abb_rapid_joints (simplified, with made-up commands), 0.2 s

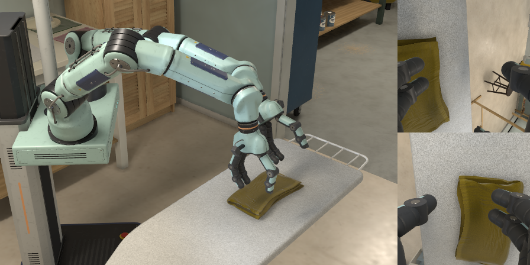R joints 34 36 23 83 150 -64 69, 656 -514 992, 15 -14 -98, -69 69 -20, 72, tips 0 -48 177, 15 46 178, -15 47 178. L joints -45 84 -29 33 17 39 151, 783 -372 1020, 50 -49 -71, 51 -51 70, 103, tips 0 63 177, 15 -63 178, -15 -62 178. Torso joints 556. Camera 419 -1880 1950, 4 87 -49, 100 -5 0
T_ROB_R: MoveAbsJ [34.4,35.9,22.6,83.2,150.2,-63.6,68.8], v10, fine, tool0;
T_ROB_R: g_MoveTo 72.5;
T_ROB_R: Set_thumb [0.0,-48.5,176.8];
T_ROB_R: Set_index [15.2,46.4,178.0];
T_ROB_R: Set_middle [-15.2,46.6,178.2];
T_ROB_L: MoveAbsJ [-45.1,84.4,-28.7,33.3,16.8,39.4,150.6], v10, fine, tool0;
T_ROB_L: g_MoveTo 103.2;
T_ROB_L: Set_thumb [0.0,63.3,176.5];
T_ROB_L: Set_index [15.2,-62.7,177.8];
T_ROB_L: Set_middle [-15.2,-62.1,178.0];
Set_torso [556.0];

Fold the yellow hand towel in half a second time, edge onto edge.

T_ROB_R: MoveAbsJ [34.3,34.5,22.6,84.7,150.1,-63.4,69.3], v50, fine, tool0;
T_ROB_R: g_MoveTo 76.5;
T_ROB_R: Set_thumb [0.0,-51.5,176.8];
T_ROB_R: Set_index [15.2,50.4,178.0];
T_ROB_R: Set_middle [-15.2,50.1,178.2];
T_ROB_L: MoveAbsJ [-45.5,83.1,-29.1,34.3,16.2,41.7,150.2], v50, fine, tool0;
T_ROB_L: g_MoveTo 107.6;
T_ROB_L: Set_thumb [0.0,67.3,176.5];
T_ROB_L: Set_index [15.2,-65.7,177.8];
T_ROB_L: Set_middle [-15.2,-65.5,178.0];
